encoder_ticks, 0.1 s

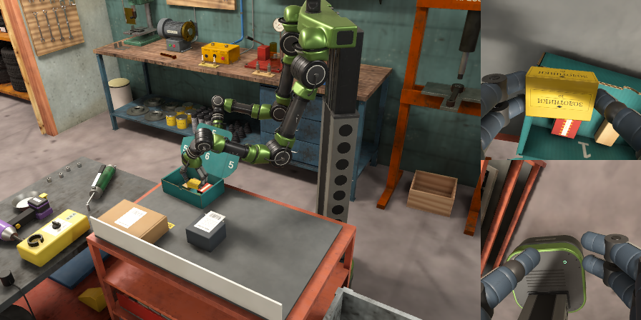R joints 13 3 98 47 -103 88, 490 -217 857, 7 10 -99, -3 -99 -10, 36, tips 0 -27 146, 12 26 146, -12 26 147. L joints 15 15 104 26 -87 143, 581 303 968, 0 1 -100, 88 -47 -1, 52, tips 0 34 145, 12 -35 147, -12 -35 147. Torso joints 674. Base. Camera 402 1793 1968, -1 -86 -52, -100 4 -4
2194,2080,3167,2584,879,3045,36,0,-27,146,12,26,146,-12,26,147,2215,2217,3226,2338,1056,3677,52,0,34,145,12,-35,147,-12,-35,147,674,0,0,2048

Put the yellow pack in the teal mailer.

2195,2080,3167,2585,879,3045,36,0,-28,146,12,26,146,-12,26,147,2116,2269,3124,2324,1120,3685,37,0,26,144,12,-27,146,-12,-27,146,674,0,0,2048
